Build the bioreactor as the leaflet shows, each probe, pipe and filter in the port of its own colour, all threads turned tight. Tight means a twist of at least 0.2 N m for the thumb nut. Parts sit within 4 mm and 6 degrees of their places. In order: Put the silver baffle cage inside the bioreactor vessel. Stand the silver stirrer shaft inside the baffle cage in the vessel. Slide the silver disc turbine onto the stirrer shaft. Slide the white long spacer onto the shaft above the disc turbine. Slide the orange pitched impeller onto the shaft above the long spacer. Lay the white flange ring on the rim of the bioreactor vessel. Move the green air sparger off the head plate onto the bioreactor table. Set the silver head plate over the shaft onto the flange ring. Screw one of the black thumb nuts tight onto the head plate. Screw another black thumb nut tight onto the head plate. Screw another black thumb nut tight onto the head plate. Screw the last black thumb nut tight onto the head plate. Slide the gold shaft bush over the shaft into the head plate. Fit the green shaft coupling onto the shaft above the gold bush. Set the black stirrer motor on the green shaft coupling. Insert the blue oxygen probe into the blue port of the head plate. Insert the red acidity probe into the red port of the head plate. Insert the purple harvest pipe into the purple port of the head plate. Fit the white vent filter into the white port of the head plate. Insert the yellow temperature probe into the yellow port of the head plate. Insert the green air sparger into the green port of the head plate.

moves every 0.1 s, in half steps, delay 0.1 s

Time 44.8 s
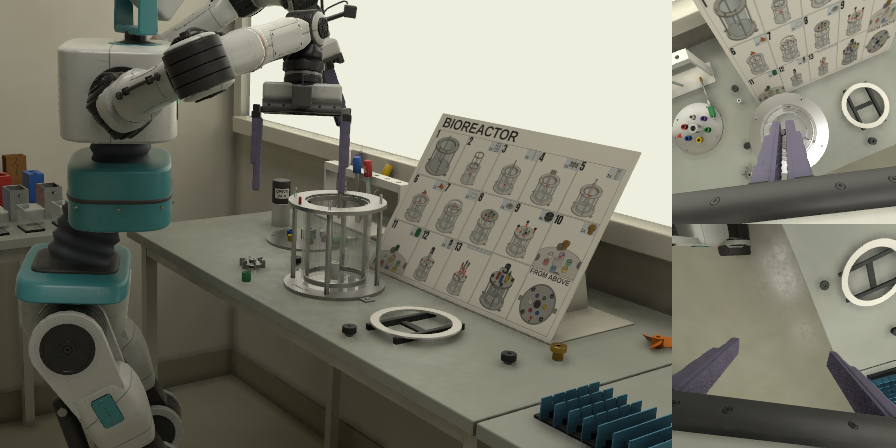C514 R488585643500597474600500501128e453531595 L506570732536593513535500406007e450509792

L500556500e512518505
L500554502
L500550500
L500546500
L500528500
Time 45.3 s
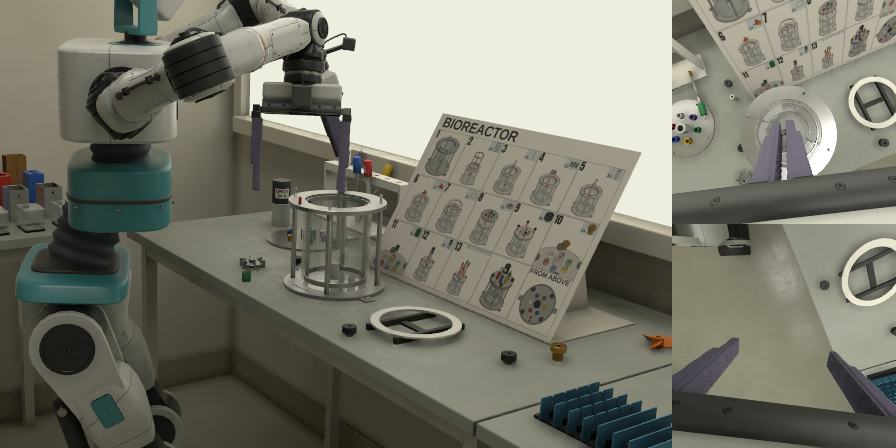C514 R487585643500597474600500501128e453531595 L506586732536593513535500406007e454514793

hold
hold
hold
hold
L498504498500502502500
L498510498498502504500
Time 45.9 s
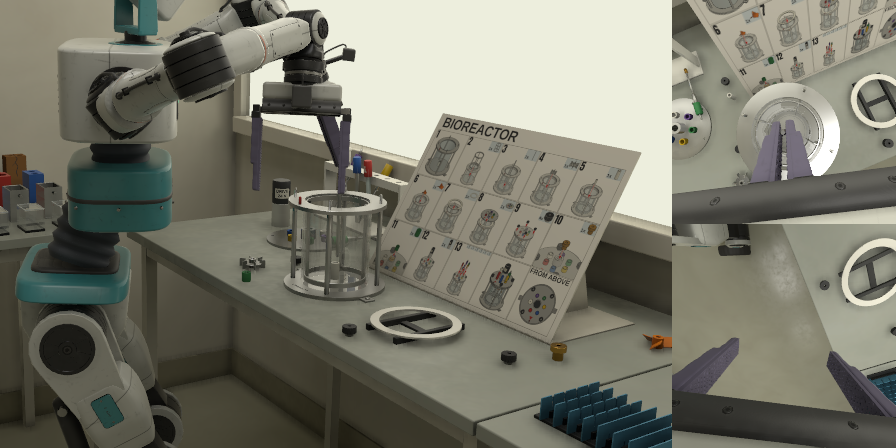C514 R487585643500597474600500501128e453531595 L506590732535593513534500406007e455516793

L498516498
L500518500
L500518500
L500516500
hold
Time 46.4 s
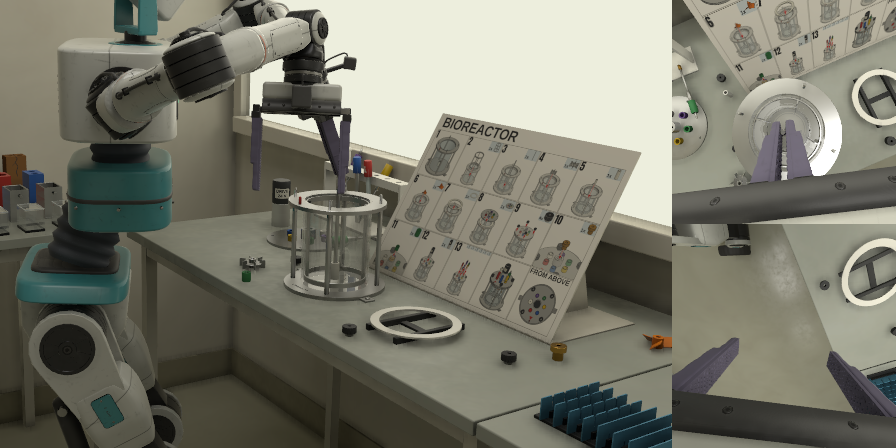C514 R487585643500597474600500501128e453531595 L506594732534593512534500406007e456518793

L500502500
hold
hold
L500516498
L500532498e507508493
L500534500
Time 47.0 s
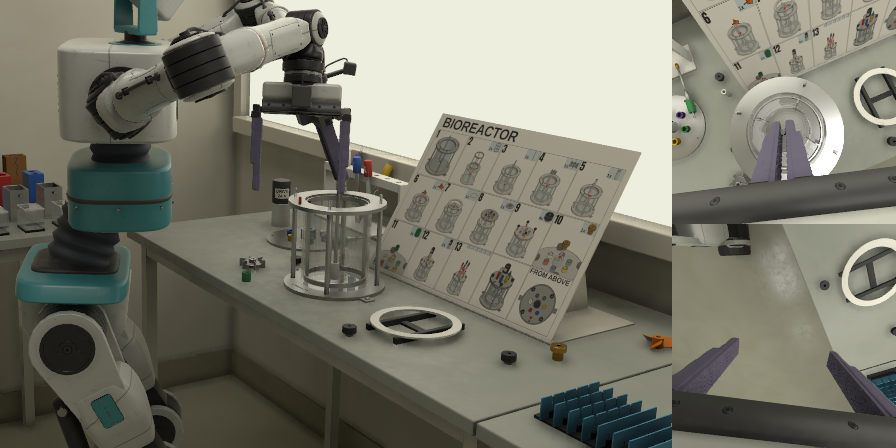C514 R487585643500597474600500501128e453531595 L506597732534593512534500406007e457519793

L498526500500500500500
L500514500
L500508500
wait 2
L500508500500500502540
L500508500500500502540
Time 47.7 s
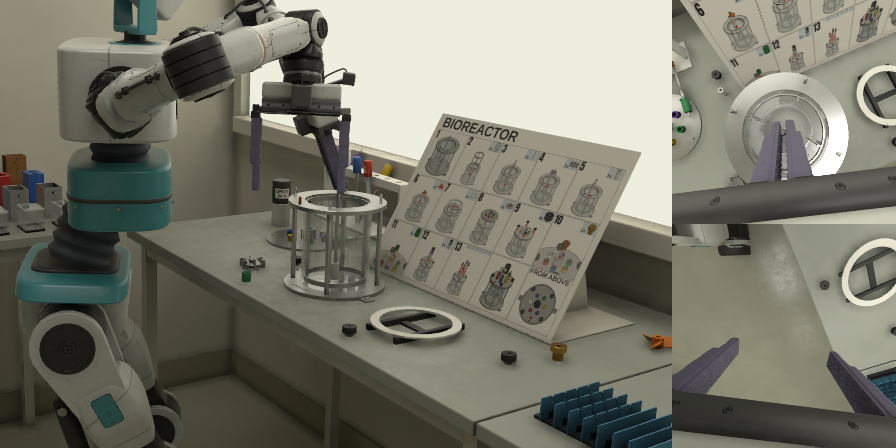C514 R487585643500597474600500501128e453531595 L506601732534593512534500406007e458521792

L498508502500500500540
L498508502500500500540
L502500500500500500536
hold
L500500500
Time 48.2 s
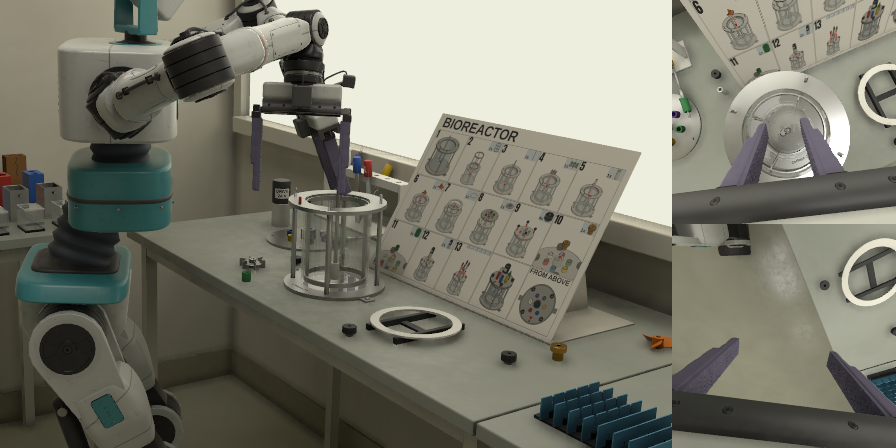C514 R487585643500597474600500501128e453531595 L506602732534593512534500406047e458521792

hold
hold
hold
L500486500
L500464500
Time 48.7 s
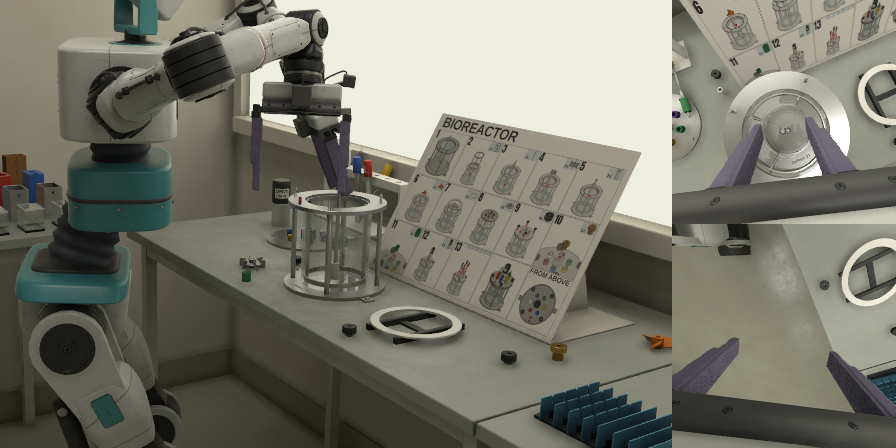C514 R487585643500597474600500501128e453531595 L506602732534593512534500406062e458521792

L496444504498498500500
L485434506498496502500
L464444520499494506500e474468521
L433466539497490508500e467472543
L414484551495486510500e464480558
